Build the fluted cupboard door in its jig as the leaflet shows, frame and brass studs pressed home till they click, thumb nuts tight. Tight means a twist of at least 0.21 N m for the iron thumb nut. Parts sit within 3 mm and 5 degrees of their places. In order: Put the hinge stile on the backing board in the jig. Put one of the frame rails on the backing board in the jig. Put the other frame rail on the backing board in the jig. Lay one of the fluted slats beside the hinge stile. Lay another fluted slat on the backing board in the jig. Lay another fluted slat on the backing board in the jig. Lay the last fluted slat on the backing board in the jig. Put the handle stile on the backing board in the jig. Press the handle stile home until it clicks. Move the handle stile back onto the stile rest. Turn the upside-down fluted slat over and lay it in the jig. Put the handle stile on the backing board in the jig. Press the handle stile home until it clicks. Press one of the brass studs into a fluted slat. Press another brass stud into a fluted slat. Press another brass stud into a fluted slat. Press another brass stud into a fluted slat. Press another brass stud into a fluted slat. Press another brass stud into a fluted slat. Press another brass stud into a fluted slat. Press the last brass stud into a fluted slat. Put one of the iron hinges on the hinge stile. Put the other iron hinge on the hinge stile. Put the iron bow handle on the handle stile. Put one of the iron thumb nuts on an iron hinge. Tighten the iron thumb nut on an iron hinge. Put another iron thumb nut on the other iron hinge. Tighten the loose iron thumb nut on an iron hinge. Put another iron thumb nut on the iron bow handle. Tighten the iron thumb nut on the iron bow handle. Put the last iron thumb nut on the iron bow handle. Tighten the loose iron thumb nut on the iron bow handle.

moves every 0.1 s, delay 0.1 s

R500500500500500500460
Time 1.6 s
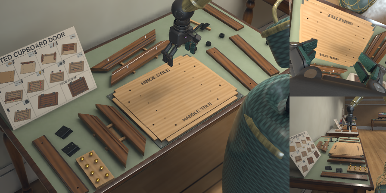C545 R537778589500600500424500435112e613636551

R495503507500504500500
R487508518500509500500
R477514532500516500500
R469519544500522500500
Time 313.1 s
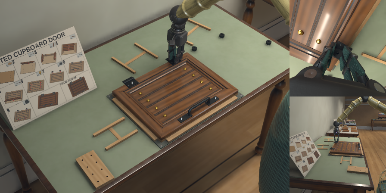C545 R538824647498600499437500577025e604685588

R500501501500541498500
R500501501500518499500
R501500501500504499500
hold
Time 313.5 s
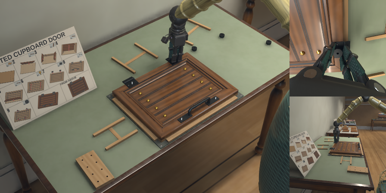C545 R538825647499600499470500595025e600685584

R500500501500499499511
hold
R500500499500498499500
R500499498500485500500
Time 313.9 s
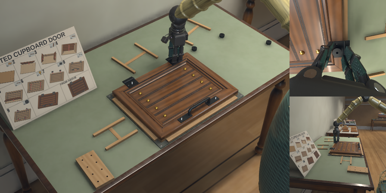C545 R538825647500600499469500595036e599685584

R500499499500464500500
R501500500500451500500
R500501500499448500500e524504524
R499500499499448500500
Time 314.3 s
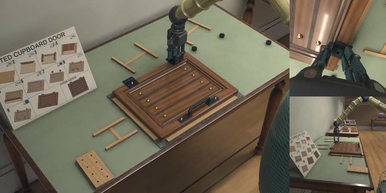C545 R538825647500600499418500557036e607686591

R499499500500448501500
R500500500500448501500e524508523
R500500499500448501500
R500500500500448500500
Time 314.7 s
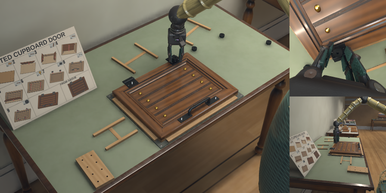C545 R538824647499600499402499481036e617689601

R500500500500448500500
R500500499499448500500e524515522
R500500500499448501500
R500500501500448501500
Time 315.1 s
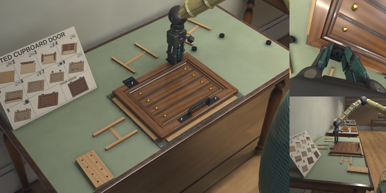C545 R538824647500600499445499416036e627695609

R500501499500448500500
R499500498500449500500e517516515
R500500500500448501500
R501500501499448501500
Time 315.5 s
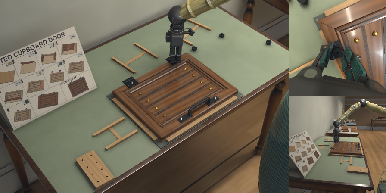C545 R538824647500600499521499402036e634701616

R500500500500448500500
R499500499500448500500e513517512
R499500499500448501500
R501501500500447501500
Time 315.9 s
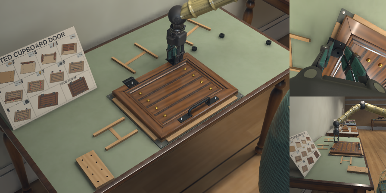C545 R538824647500600499585500447036e640708621

R500500500500448500500e510515508
R499499499500449500500
R500500499500449501479
R500500500500462500500e507511505
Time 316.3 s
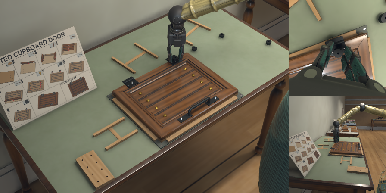C545 R538824647500600499597500522034e644714624

R500500499500483500500
R499500500500511500500
R499500500500536500500
R499501500500549500500e492488494
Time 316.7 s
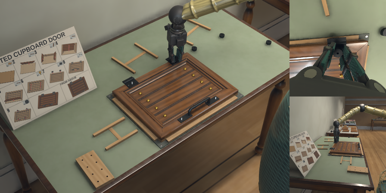C545 R538824647500600499599500513025e643713623

R499501500500553500500
R500501500500553499500e490486492
R499501500500555499500
R499501500500556499500e487486490
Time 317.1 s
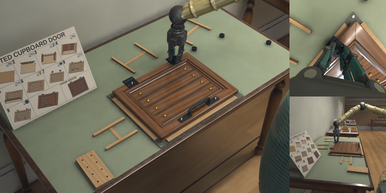C545 R538824647499600499578500438025e639707620

R499501500500556499500
R499501500500555499500
R499501500500555499500e482484486
R499501500500555498500
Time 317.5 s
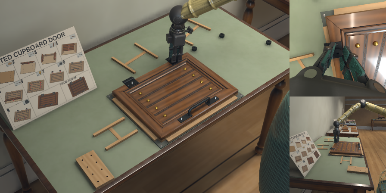C545 R538824647499600499506499400025e633700615

R499501500500555498500e481485484
R499501500500555499500
R500501500500556499500
R500501500500555499500e479487481
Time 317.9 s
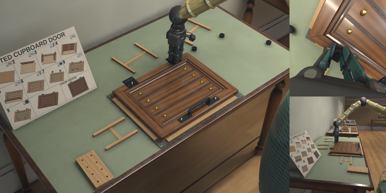C545 R538825647499600499430499429025e625693608

R499501500500555499500
R500501500500554499500
R500501500501554499500e476489478
R500501500501555499500
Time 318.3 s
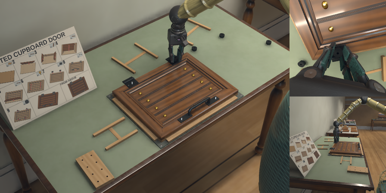C545 R538825647499600499400499504024e616688599

R500501500500555499500
R500501500500555498500
R500501500500555498500e474497476
R500501500501556498500
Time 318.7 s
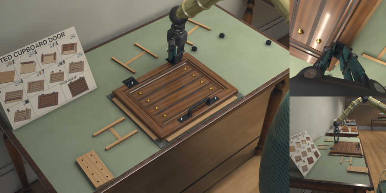C545 R538825647499600499436500577024e605686589

R500501500501555498500
R500501500500555498500e475502475
R500501500500554499500
R500501500500544499500
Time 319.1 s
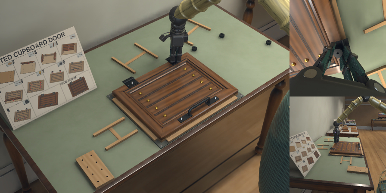C545 R538825647499600499514501599024e595686579

R500501500500523499500
hold
hold
R500500500500499499511
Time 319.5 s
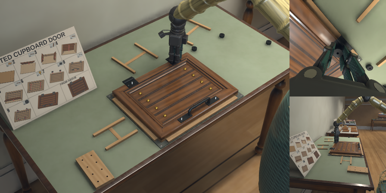C545 R538825647499600499534501594024e592686576

R500499500500495499500
R500499500500476500500
R500499500500457501500e521496521
R500500500500448501500
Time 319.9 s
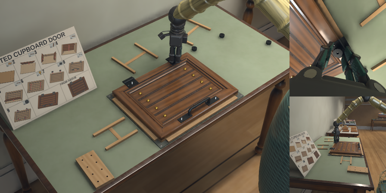C545 R538825647500600499500501600036e596686580

R500500500500447500500
R500500499499447500500
R500500499499446500500e526503526
R501500501500447501500
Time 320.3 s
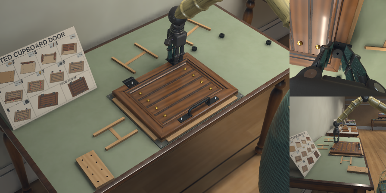C545 R538825647500600499427501569036e606686590

R500500501500447501500
R499500499500447500500
R499500499500446500500e524510524
R500500500499447500500
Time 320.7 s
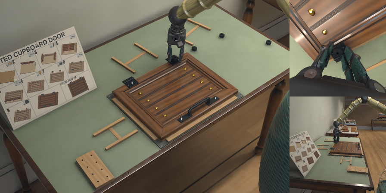C545 R538825647500600500400500495036e616689600

R501500501499447501500
R500500499499447501500
R499500499500446501500e521514520
R500500500500447500500
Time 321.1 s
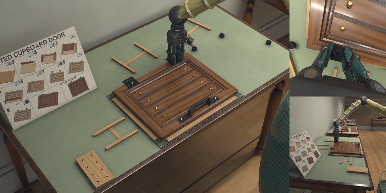C545 R538825647500600499436499423036e626694609

R501501500500447500500
R500500499500447501500e519516516
R499499499500447501500
R500500500500447500500
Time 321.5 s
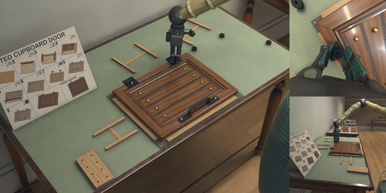C545 R538825647500600499511499401036e633701615

R500500500500447500500e515517514
R500501499499447501500
R500500500499447501500
R500500499500446500500e511516509
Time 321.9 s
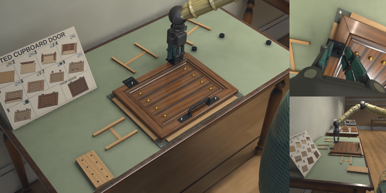C545 R538825647500600499579499439036e639708620

R499499499500446500500
R500500499500447501500
R500500501500451501479e509513507
R500500500500470500500
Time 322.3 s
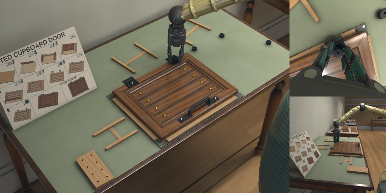C545 R538824647500600499599500514034e644714624

R499501499500494500500
R499500499500521500500
R500500499500542500500e493490495
R500501499500551500500
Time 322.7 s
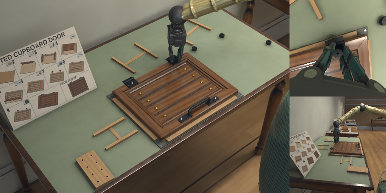C545 R538825647500600499600500490025e643712623

R500501499500553499500e491488493
R499501499500554499500
R499501499500554499500
R499501500500555499500e485485489
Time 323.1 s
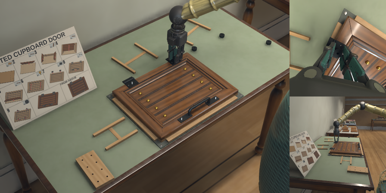C545 R539825647499600499561500421024e638706619

R499501500500555499500
R499501500500555499500
R499501500500555499500e482486486
R499501500500556499500
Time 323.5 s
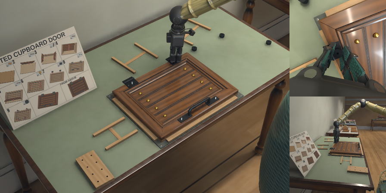C545 R538825647499600499483499402024e632699614

R499501500500555499500
R499501500500554499500e480487483
R499501500500555499500
R499501500500556499500
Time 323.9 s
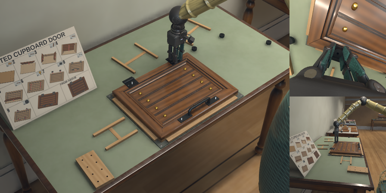C545 R538825647499600499415499447024e623692606

R499501500500555499500
R500501500500554499500e477490479
R500501500500555499500
R500501500500555499500e475493477
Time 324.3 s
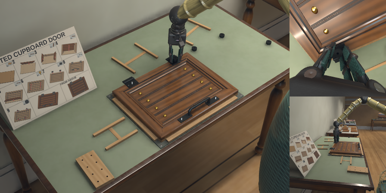C545 R538825647499600499404499527024e613688597

R500501500500555498500
R500501500500555498500e474497476
R500501500501555498500
R500501500501555498500
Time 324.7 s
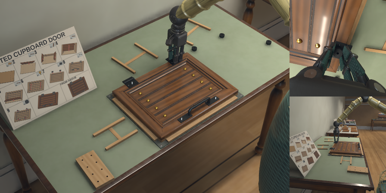C545 R538825647499600499456500590024e603686587

R500501500500555498500e474502475
R500501500500555498500
R500501500500553499500
R500500500500536499500
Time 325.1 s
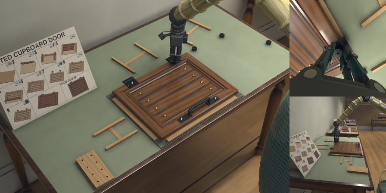C545 R538825647499600499536501593024e592686577

R500500500500514499500
hold
hold
R500500500500499499511
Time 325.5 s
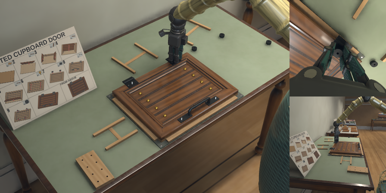C545 R538825647499600499547501588024e590687575

R500499500500495500500
R500499500500476500500e512497512
R500499500500456500500
R500500500500447500500
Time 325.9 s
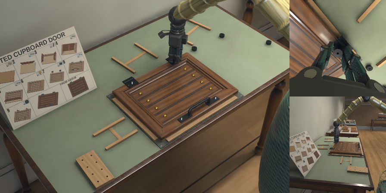C545 R538825647500600499514501599036e595686579

R500500500500445501500
R500500500500445501500e527499527
R500499500500445501500
R500500500499446500500
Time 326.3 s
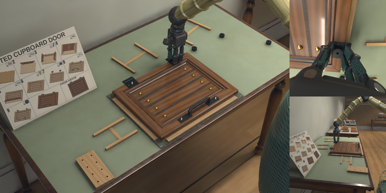C545 R538825647499600500436500577035e605686590

R500500499499446500500
R500500499500446501500e526507525
R500500500500446501500
R501500500500446500500
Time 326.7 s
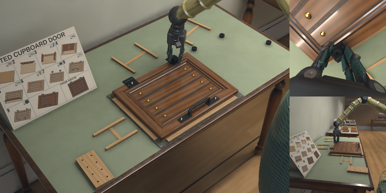C545 R538825647499600499400499504036e616689600

R500500500500446500500
R499500499499446500500e524515523
R500501499499446500500
R500501500500445501500
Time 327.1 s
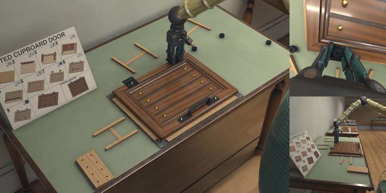C545 R538825647500600499429499430036e625694608

R499500499500445501500
R500499499500446500500e520517517
R500500500499446501500
R500501500499446501500
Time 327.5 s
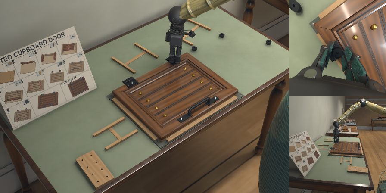C545 R538825647500600499504499400036e634702616

R500500500500445500500
R500500499500445500500e514517512
R499499499500446501500
R500501500500447501500
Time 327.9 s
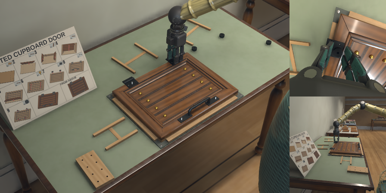C545 R538825647500600499577499436035e639708620

R500500500500447501500e510515509
R500500499500448500500
R500500500500450500480e509514507
R500500500500466500500
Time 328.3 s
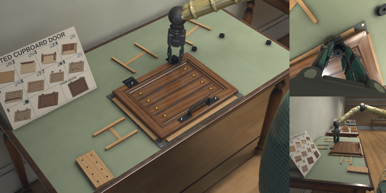C545 R538825647500600499600500509032e643714624

R500500500500489500500
R499500499500516500500
R499500499500539500500e495492496
R499500499500550500500
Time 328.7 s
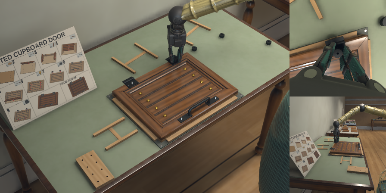C545 R538825647500600499600500492025e643713623

R500501499500553500500
R500501499500554500500e490486492
R499501499500554499500
R499501500500554499500e487486490
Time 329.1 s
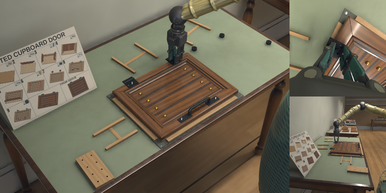C545 R538825647499600499562500422025e638707620

R499501499500555499500
R499501500500555499500
R499501500500555499500e483485486
R499501500500555499500
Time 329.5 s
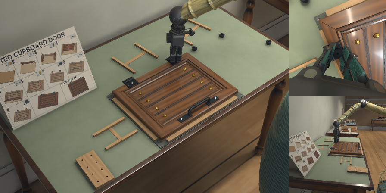C545 R538825647499600499484499401025e632700614

R499501500500555499500
R499501500500555499500e480486483
R499501500500554499500
R499501500500555499500
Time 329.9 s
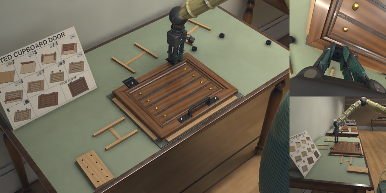C545 R538825647499600499416499445025e624693607

R499501500500555499500e477489480
R499501500500555499500
R500501500500555499500
R500501500500555499500e475492477
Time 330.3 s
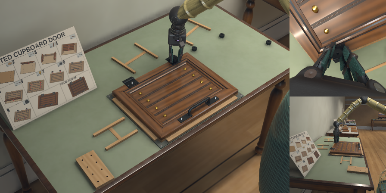C545 R538825647499600499403499525025e614688598

R500501500500555499500
R500501500500555498500e474496476
R500501500500555498500
R500501500500555498500
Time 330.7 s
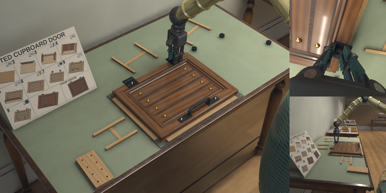C545 R538825647498600499454500589025e604686588

R500501500500555498500e474502475
R500500500500555498500
R500500500500554498500
R500500500500540499500
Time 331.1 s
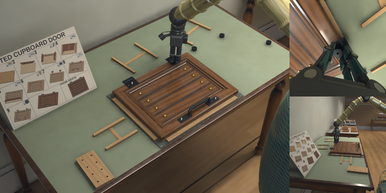C545 R538826647499600499535501594025e593687577

R500500500500518499500
hold
hold
R500499500500499500511
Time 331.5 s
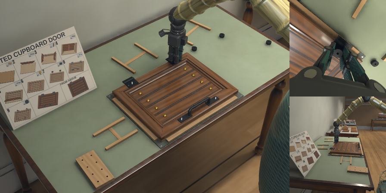C545 R538826647499600499550501587025e591687575

R500499500500495500500
R500499500500476500500e511497511
R500499500500456500500
R500500500500447500500e524497524
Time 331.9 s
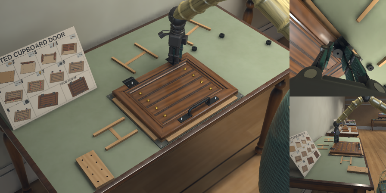C545 R538825647500600499517501599036e595686579

R500500500500445500500
R500500500500445501500
R500500499499445501500
R500500499499445500500e525504525
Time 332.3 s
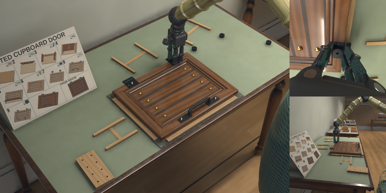C545 R538825647500600499438500578036e605686590

R500500500500445500500
R500500500500446501500
R500500499500446501500e525509524
R500500500500445500500
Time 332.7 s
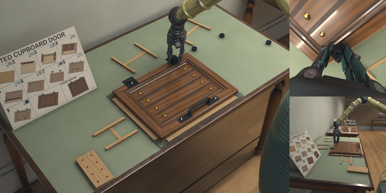C545 R538825647500600500400500506036e616689600

R500500500499445500500
R500500500499445500500e524514522
R500500500500446501500
R500500500500446501500
